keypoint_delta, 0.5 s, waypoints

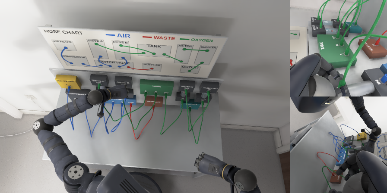R 254 987 132, 7 91 41, -99 0 16, 19, tips 15 23 124, 15 71 126, 6 44 74, -10 40 66, -21 39 59. L -130 1085 541, 6 72 69, -100 1 8, 1, tips 17 -35 124, 17 -57 125, 7 -45 63, -10 -43 56, -22 -42 51. Base. Camera 1442, 0 91 42, 100 1 0

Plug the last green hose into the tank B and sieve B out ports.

R500500500495500501504500500t500500500i500500499m500500500r500500500l500500500 L499502519500499500491500501t504471487i504527486m500500500r500500500l500500500 B500500500
